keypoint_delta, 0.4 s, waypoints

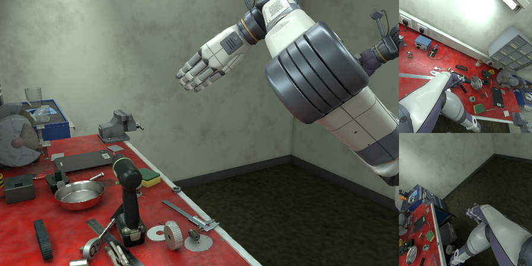R 405 149 1050, -88 47 -4, 17 39 90, 96, tips 15 -12 123, 21 106 124, 4 106 125, -13 107 122, -28 104 102. L -3 83 812, -44 47 76, 66 -40 63, 96, tips 15 12 123, 21 -106 124, 4 -106 125, -13 -107 122, -28 -104 102. Base. Camera 526, 0 30 96, 100 1 0

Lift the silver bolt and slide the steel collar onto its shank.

R500499500 L500500500 B506500511
